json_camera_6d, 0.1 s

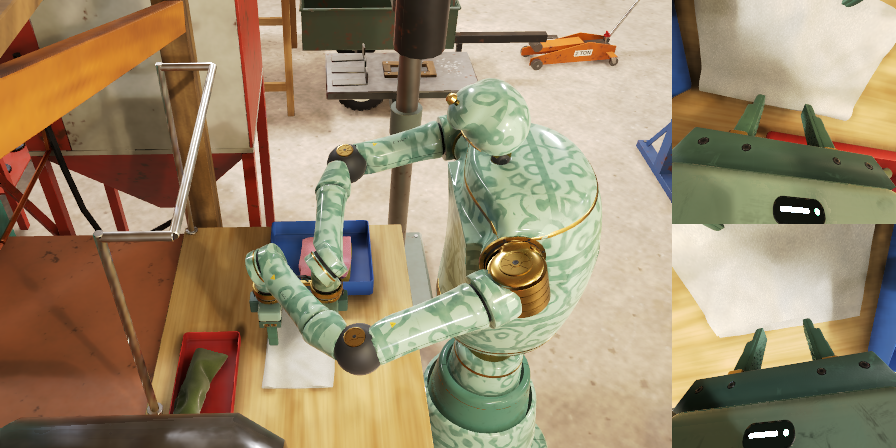R -19 238 1511, 1 74 67, -2 -67 74, 52. L -140 240 1510, 1 74 67, 1 67 -74, 52. Base. Camera 1235, 0 -75 -66
{"right": {"position": [-0.019, 0.238, 1.511], "rotation": [-1.000, 0.017, -0.011, -0.019, -0.668, 0.744], "gripper": 0.052}, "left": {"position": [-0.140, 0.240, 1.510], "rotation": [1.000, -0.018, 0.002, 0.013, 0.667, -0.745], "gripper": 0.052}, "base": [0.000, 0.000, 0.000]}

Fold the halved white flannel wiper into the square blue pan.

{"right": {"position": [-0.020, 0.245, 1.517], "rotation": [-1.000, 0.007, -0.005, -0.009, -0.664, 0.748], "gripper": 0.052}, "left": {"position": [-0.140, 0.246, 1.516], "rotation": [1.000, -0.011, 0.001, 0.008, 0.666, -0.746], "gripper": 0.052}, "base": [0.000, 0.000, 0.000]}
